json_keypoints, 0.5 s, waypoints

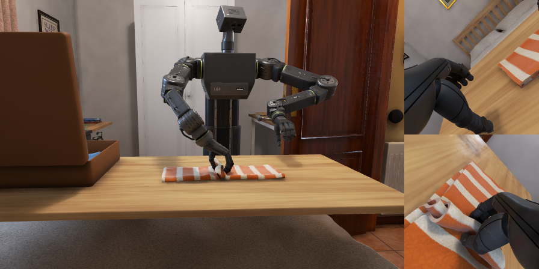R 603 -121 816, 0 2 -100, 1 100 2, 15, tips 13 30 103, 17 57 105, 4 58 105, -11 55 103, -23 55 92. L 477 152 893, 42 -2 -91, -91 5 -42, 69, tips 12 2 104, 18 -80 105, 3 -80 105, -11 -80 103, -24 -81 89. Base. Camera 1530 -269 1090, -98 9 -15, 9 100 0
{"right": {"points": [602.8, -123.3, 936.1, 602.8, -138.1, 815.7, 603.0, -102.9, 816.5], "thumb": [13.2, 29.5, 102.7], "index": [17.3, 56.9, 104.9], "middle": [3.5, 57.8, 104.6], "ring": [-11.1, 55.0, 102.6], "little": [-23.1, 55.2, 91.8]}, "left": {"points": [426.8, 153.7, 1001.7, 436.7, 153.8, 874.0, 517.8, 149.6, 911.6], "thumb": [12.4, 2.1, 104.4], "index": [18.1, -80.0, 105.2], "middle": [3.0, -80.0, 105.1], "ring": [-10.8, -80.4, 102.6], "little": [-23.7, -81.1, 89.4]}, "base": [0.0, 0.0, 0.000]}

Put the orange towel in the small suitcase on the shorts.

{"right": {"points": [602.7, -124.7, 932.8, 602.4, -148.5, 812.4, 602.8, -96.3, 813.4], "thumb": [13.1, 16.5, 105.0], "index": [17.3, 62.0, 105.9], "middle": [3.5, 62.0, 105.5], "ring": [-10.5, 62.0, 102.3], "little": [-23.1, 64.0, 91.8]}, "left": {"points": [427.4, 153.1, 1001.4, 437.1, 153.5, 873.6, 518.6, 149.2, 911.4], "thumb": [12.6, 1.7, 104.5], "index": [18.0, -80.0, 105.1], "middle": [3.1, -80.1, 105.1], "ring": [-10.7, -80.6, 102.6], "little": [-23.6, -81.3, 89.6]}, "base": [0.0, -0.1, 0.000]}
